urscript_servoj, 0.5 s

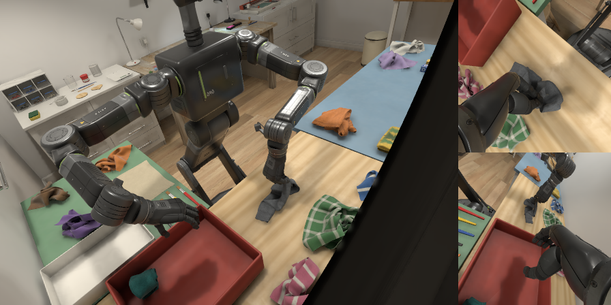R joints 73 87 -77 91 125 -76 -80, 358 -446 1009, 0 0 -100, 21 98 0, 60, tips 15 9 124, 21 84 125, 4 84 125, -13 85 122, -28 87 109. L joints 75 8 -93 86 76 -79 -18, 388 -32 894, 8 53 -85, 12 84 53, 0, tips 15 -44 124, 25 -47 125, 5 -50 126, -13 -47 122, -28 -49 110. Torso joints 357. Base. Camera 843 -561 1619, -63 44 -64, 68 72 -17
servoj([1.2704, 1.5229, -1.3473, 1.5965, 2.1858, -1.3309, -1.3961]) # right
rq_move(96) # right
set_thumb([0.015, 0.009, 0.124]) # right
set_index([0.021, 0.084, 0.125]) # right
set_middle([0.004, 0.084, 0.125]) # right
set_ring([-0.013, 0.085, 0.122]) # right
set_little([-0.028, 0.087, 0.109]) # right
servoj([1.3102, 0.1318, -1.6206, 1.5093, 1.3325, -1.3870, -0.3188]) # left
rq_move(255) # left
set_thumb([0.015, -0.044, 0.124]) # left
set_index([0.025, -0.047, 0.125]) # left
set_middle([0.005, -0.050, 0.126]) # left
set_ring([-0.013, -0.047, 0.122]) # left
set_little([-0.028, -0.049, 0.110]) # left
set_torso([0.357])
set_base([0.000, 0.000, 0.0000])

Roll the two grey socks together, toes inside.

rq_move(95) # right
set_index([0.021, 0.085, 0.125]) # right
set_little([-0.027, 0.087, 0.109]) # right
servoj([1.2987, 0.2487, -1.6070, 1.5964, 1.3299, -1.3683, -0.3257]) # left
set_thumb([0.017, -0.065, 0.114]) # left
set_index([0.020, -0.036, 0.120]) # left
set_middle([0.005, -0.042, 0.122]) # left
set_ring([-0.013, -0.046, 0.122]) # left
set_little([-0.027, -0.050, 0.109]) # left
set_base([0.000, 0.000, -0.0002])
